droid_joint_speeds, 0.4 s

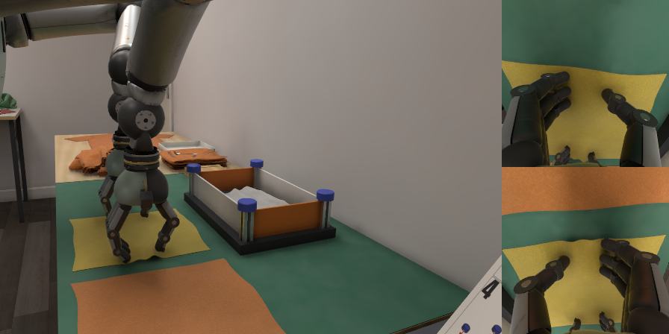R joints 101 40 -123 135 -65 -10 2, 345 -180 18, -2 1 -100, -100 3 2, 43, tips 0 -32 144, 23 31 146, 0 28 146, -23 28 146. L joints 102 6 -119 120 -60 -2 18, 352 8 18, -2 0 -100, 100 -3 -2, 44, tips 0 33 144, 23 -31 146, 0 -29 146, -23 -29 146. Torso joints 655. Base. Camera 223 -854 330, 43 87 -23, 90 -44 4

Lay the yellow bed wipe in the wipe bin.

[0.00, 0.00, 0.00, 0.00, 0.00, 0.00, 0.00, 0.78, 0.000, 0.006, -0.001, 0.000, -0.010, 0.000, 0.000, -0.009, 0.000, 0.000, -0.009, 0.000, 0.00, 0.00, 0.00, 0.00, 0.00, 0.00, 0.00, 0.77, 0.000, -0.007, -0.001, 0.000, 0.011, 0.000, 0.000, 0.011, 0.000, 0.000, 0.011, 0.000, 0.000, 0.000, 0.000, 0.000]
